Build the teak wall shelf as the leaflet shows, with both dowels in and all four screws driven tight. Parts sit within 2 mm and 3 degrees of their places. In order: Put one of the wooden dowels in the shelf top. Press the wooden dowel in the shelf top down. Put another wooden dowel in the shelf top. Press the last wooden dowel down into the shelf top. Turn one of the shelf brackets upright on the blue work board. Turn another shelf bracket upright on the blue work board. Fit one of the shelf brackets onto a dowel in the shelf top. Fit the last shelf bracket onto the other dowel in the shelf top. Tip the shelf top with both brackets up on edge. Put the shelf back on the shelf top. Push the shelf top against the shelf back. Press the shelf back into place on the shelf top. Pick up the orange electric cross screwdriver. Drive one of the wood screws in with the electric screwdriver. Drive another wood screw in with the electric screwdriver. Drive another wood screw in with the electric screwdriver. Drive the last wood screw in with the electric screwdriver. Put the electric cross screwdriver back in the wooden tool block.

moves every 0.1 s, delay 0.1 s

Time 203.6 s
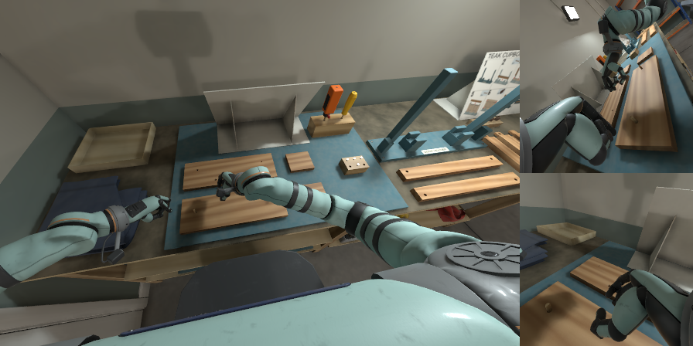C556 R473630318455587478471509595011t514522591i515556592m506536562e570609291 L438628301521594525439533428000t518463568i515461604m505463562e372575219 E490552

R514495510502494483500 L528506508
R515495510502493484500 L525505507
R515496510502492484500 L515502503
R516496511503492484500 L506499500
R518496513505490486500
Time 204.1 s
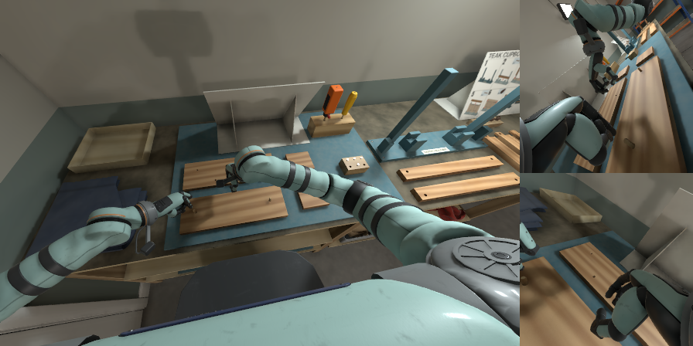C556 R481629323483596478463515592011t514522590i515556592m506536562e568602299 L449631304521594525439533428000t518463568i515461604m505463562e378588222 E490552

R521497514506488489500 L501498499
R523498514507486495500
R523498513507485501500
R522499512506485505500
R520500511506485508500
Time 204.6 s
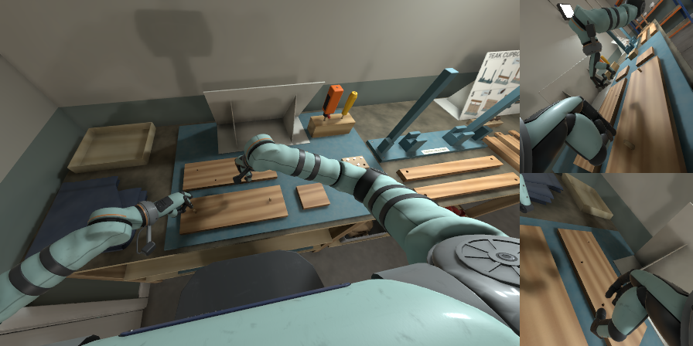C556 R492628332502599488444511582011t514522591i515556592m506536562e577596303 L450631304521594525439533428000t518463568i515461604m505463562e378588222 E490552

R519500511506486509500
R519500511506486509500
R519500511506485509500
R519500511506485509500
R520500511506485509500
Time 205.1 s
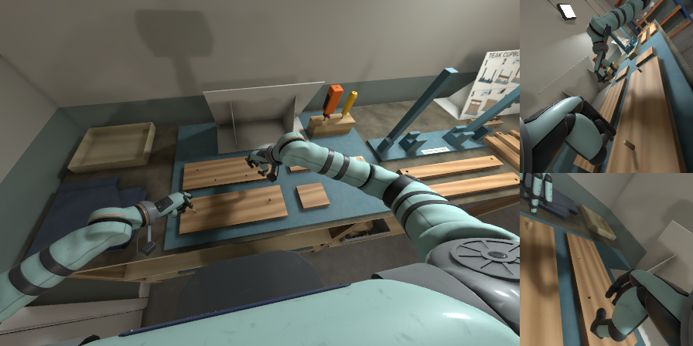C556 R502629338488599498423492563011t514522591i515556592m506536562e593594297 L449630304521594525439533428000t518463568i515461604m505463562e378588222 E490552

R520500511507485509500
R519501511507486509500
R519500511506486508500
R520500512506485508500
R519500512507485509500
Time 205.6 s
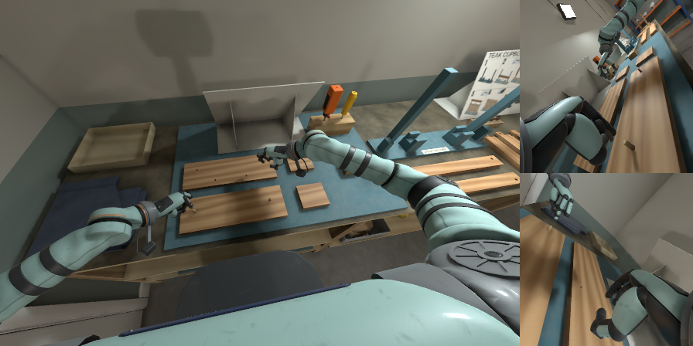C556 R512629345472596504412472538011t514522591i515556592m506536562e604589293 L449630304521594525439533428000t518463568i515461604m505463562e378588222 E490552

R518500512507486509500
R516500510506487508500
R509499505503492505500
R503499501
hold
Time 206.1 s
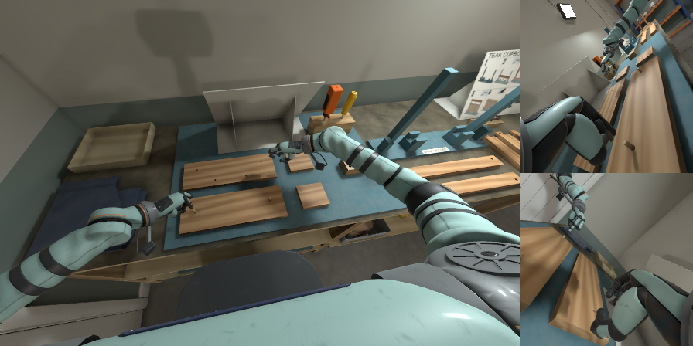C556 R520630351457590505411457513011t514522591i515556592m506536562e603593290 L449630304521594525439533428000t518463568i515461604m505463562e378588222 E490552

R500498498501500500500
hold
hold
hold
hold
R499499499 L499499499
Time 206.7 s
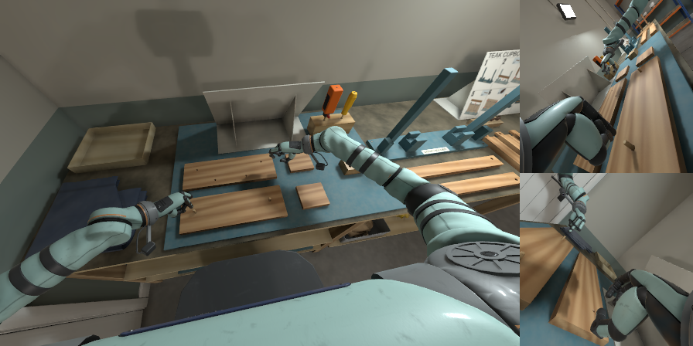C556 R520630351457590506411457513011t514522591i515556592m506536562e604593290 L449630304521594525439533428000t518463568i515461604m505463562e378588222 E490552

hold
hold
L500499499
L500502500
L500506500
L500507499
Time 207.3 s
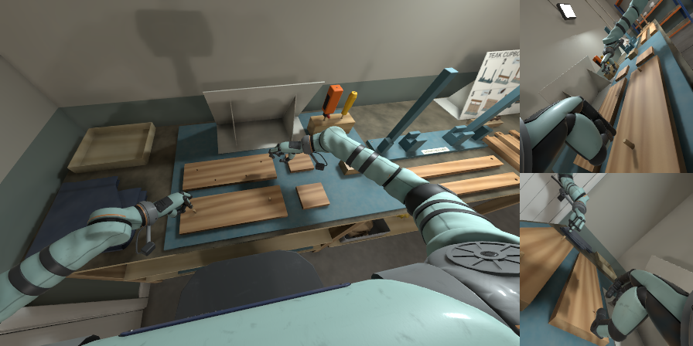C556 R520630351457590506411457513011t514522591i515556592m506536562e603593290 L449632304521594525439533428000t518463568i515461604m505463562e378588222 E490552

L500507499
L500506499
L500506499
L500507499
L501507499
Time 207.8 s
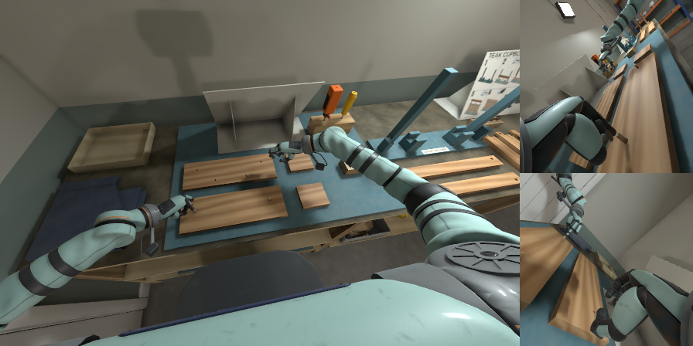C556 R520630351457590506411457513011t514522591i515556592m506536562e603593290 L449636304521594525439533428000t518463568i515461604m505463562e379590221 E490552

L501507499i500499500
L500509499499500501500
L499510499
L499509499i500499500
hold
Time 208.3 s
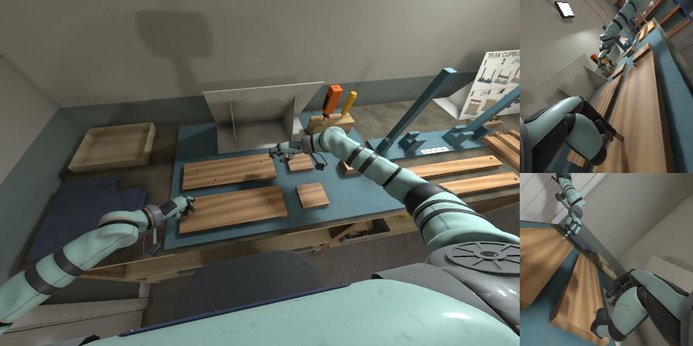C556 R520630351457590506411457513011t514522591i515556592m506536562e603593291 L449638305521594525439533428000t518463568i515461604m505463562e379591222 E490552

hold
L500497499
L500486498
L500477499
L502475501i500499500
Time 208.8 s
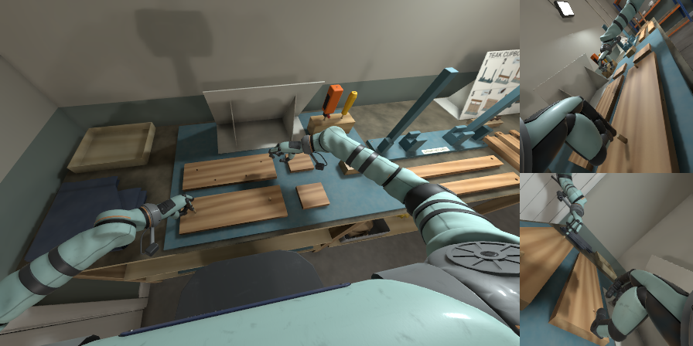C556 R520630351457590506411457513011t514522591i515556592m506536562e604593290 L449632304521595524439532428000t518463568i515462604m505463562e378588222 E490552

L514484514501504499500i500499500
L526494529502508498500i500499500
L531498537502510497500i499500500
L532499537502510497500i499500500
L531499536502510497500i500499501
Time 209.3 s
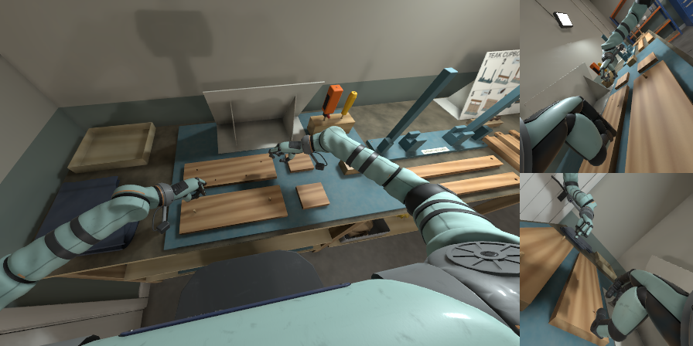C556 R520630351457590506411457513011t514522591i515556592m506536562e603593290 L460629317527593524432536436000t518463568i515463604m505463562e381590238 E490552

L531499536502510497500i500498501e521502547
R500498498 L532499536503510498500i500498501
L532499535503510498500
L531499536502509497500
L528499534502508497500
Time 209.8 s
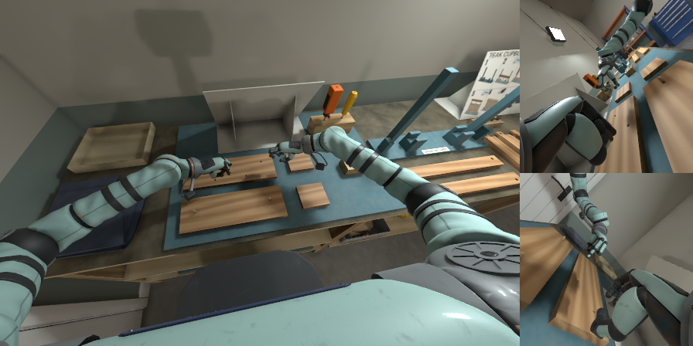C556 R520629351457590506411457513011t514522591i515556592m506536562e604593290 L478629337535591521423541452000t518463568i515460605m505463562e393590263 E490552

L518499520502505499500
L506498506501502500500
hold
hold
hold
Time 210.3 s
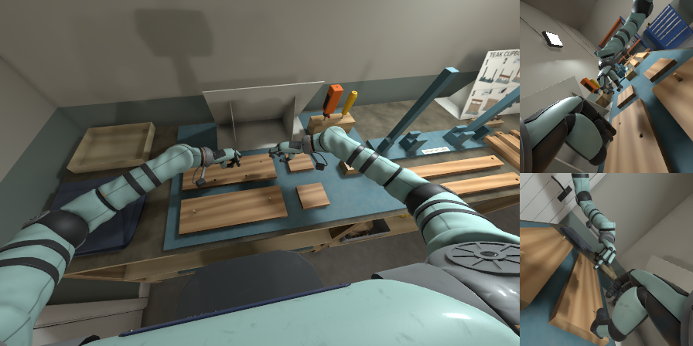C556 R520629351457590506411457513011t514522591i515556592m506536562e604593290 L484629345538590520420543458000t518463568i515460605m505463562e402591272 E490552

hold
hold
Rt511506502i499507503m499501505
Rt530520500i500528507m498510528
Rt539535491i503549500m497547543
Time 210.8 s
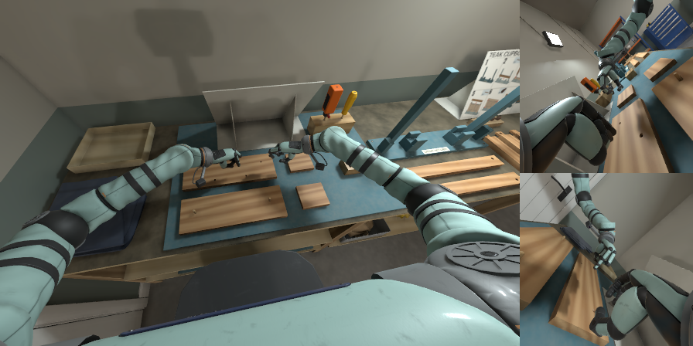C556 R520630351457590506411457513011t525527593i514565596m505536570e603593290 L484629345538590520421543457000t518463568i515460605m505463562e402591272 E490552

Rt531547478i506550491m498583524
Rt508549469i507537483m500583496
Rt493535477i506515490
Rt490519487i503505496m501512492
Rt494505498i499496505m500495504
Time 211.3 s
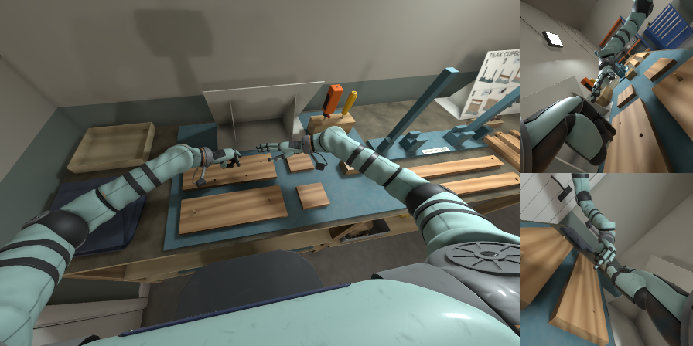C556 R520630351457590506411457513024t551585563i522617585m504626589e603593290 L484629345538590520421543457000t518463568i515460605m505463562e402591272 E490552

Rt498490507i493470520m499461517
Rt492476512i492444523m500426500
Rt482465508i495435515m502424473
Rt473461499i499450502m503450460
Rt479472495
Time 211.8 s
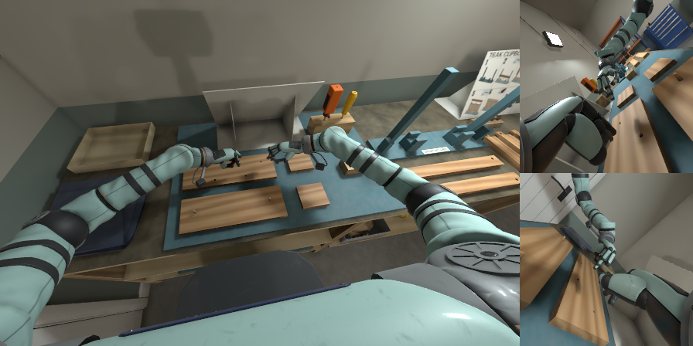C556 R520630351457590506411457513000t532555573i514552607m505540577e603593290 L484629345538590520421543457000t518463568i515460605m505463562e402591272 E490552

Rt487485495
Rt494493498i500496499m500499494
Rt497496498 B500499500
Ri500498500 B499490500
B497476500
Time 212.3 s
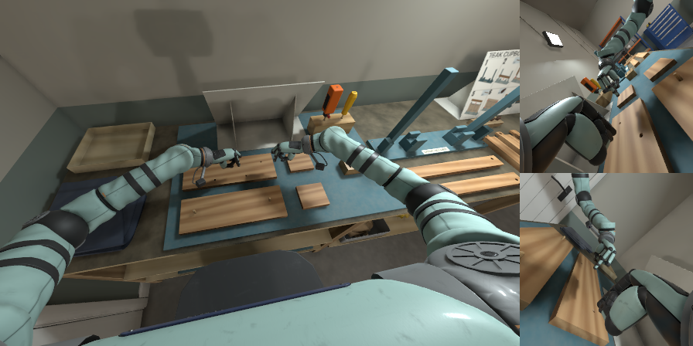C556 R520629351457590506411457513000t519538568i514541605m505537563e604593290 L484629345538590520421543457000t518463568i515460605m505463562e402591272 E490552

B496463501
B496456501
B496458500
B497469500
B499485500
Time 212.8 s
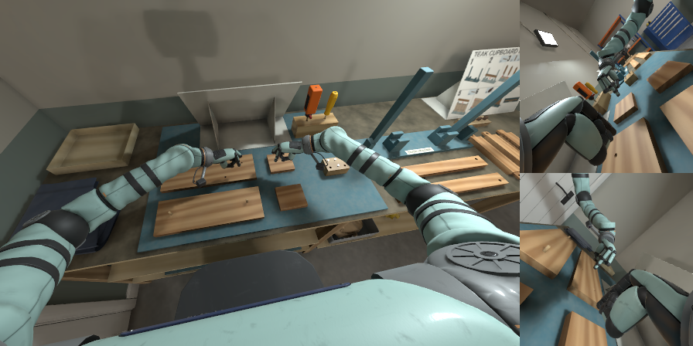C556 R518630351456590506411456513000t518537568i515540604m505537562e599593290 L483629344537591520420542457000t518463568i515460605m505463562e398591272 E490552

B500489500
B501478500
B502464500
B502457500
B502458500
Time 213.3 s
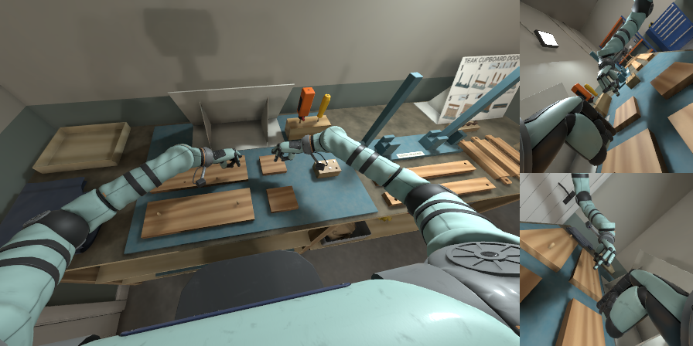C556 R522629351458591506410458513000t518537568i515540604m505537562e606593290 L486629345539590520421544457000t518463568i515460605m505463562e404591272 E490552

B501467500
B500484500
hold
hold
hold
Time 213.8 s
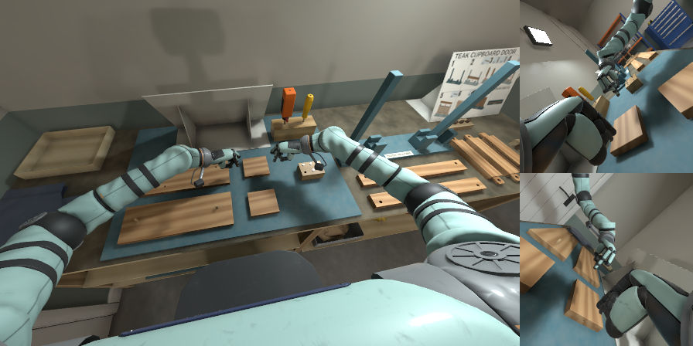C556 R519629350458590506411457513000t518537568i515540604m505537562e604593289 L484629344539590520421544457000t518463568i515460605m505463562e402591271 E490552

hold
hold
L502499501500500500500
hold
hold
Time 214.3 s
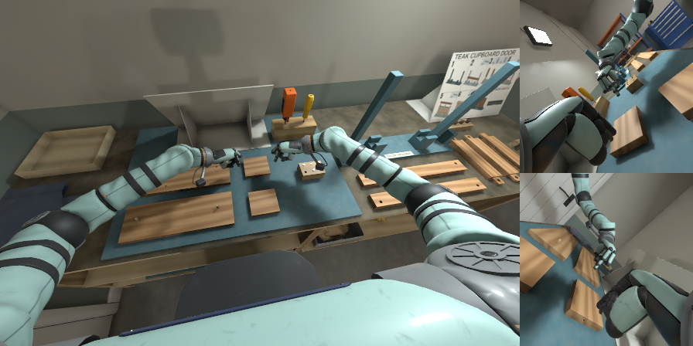C556 R520630350457590506411457513000t518537568i515540604m505537562e603593289 L484630344538590520421543457000t518463568i515460605m505463562e402591271 E490552

hold
R500515496 L505515496
R498531494500500501500 L507531495
R498530494 L506530495501500500500
R498521496 L504521497
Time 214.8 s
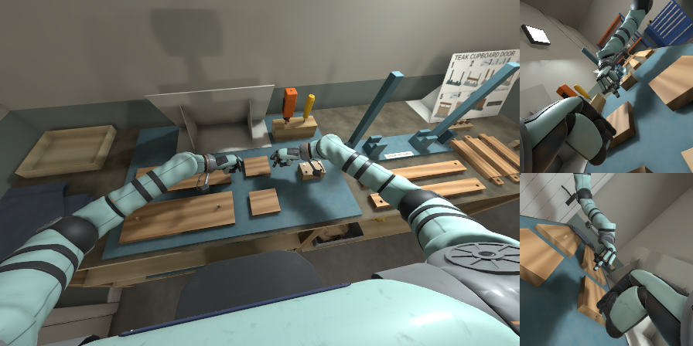C556 R519638349456590506411456513000t518537568i515540604m505537562e602597288 L486638343539590520421544458000t518463568i515460605m505463562e405595270 E490552

R498512497 L503512498
R499507498 L503507499
R498503499 L504503500
R496501499 L506500500
R494499498 L506499500
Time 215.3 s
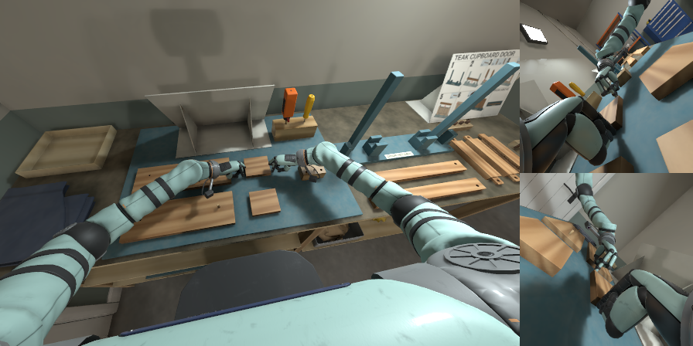C556 R517644348456590506411456513000t518537568i515539604m505537562e598601286 L488644343539590521421544458000t518463568i515460605m505463562e409600269 E490552

R494498498 L506498500
Ri500502501 L505498499
R498499496i499505502 L504498496
R501499483i499507502 L505499484i499495502
R503498472 L506498474
